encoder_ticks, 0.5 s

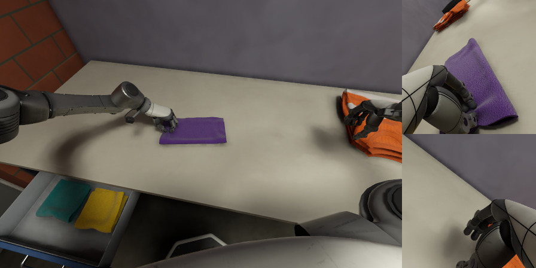R joints 59 128 -90 118 -105 26 -135, 373 -591 1002, 0 0 -100, 91 -41 0, 46, tips 14 20 134, 25 82 135, 6 82 135, -11 82 131. L joints 77 38 -106 70 -31 37 94, 635 32 842, 0 -3 -100, 6 100 -3, 6, tips 18 -43 131, 24 -63 134, 6 -67 134, -11 -64 131. Torso joints 745. Base. Head -12 52. Camera 128 -18 1436, 60 -13 -79, -21 -98 0
2718,3505,1019,3387,857,2347,517,46,14,20,134,25,82,135,6,82,135,-11,82,131,2927,2482,842,2839,1697,2471,3121,6,18,-43,131,24,-63,134,6,-67,134,-11,-64,131,745,0,0,2048,1912,2639

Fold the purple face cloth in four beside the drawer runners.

2718,3505,1019,3387,857,2347,517,45,13,21,134,25,82,135,6,82,135,-11,82,131,2896,2549,859,2822,1712,2511,3075,12,16,-37,134,25,-64,135,6,-67,135,-11,-61,131,745,0,0,2048,1913,2640
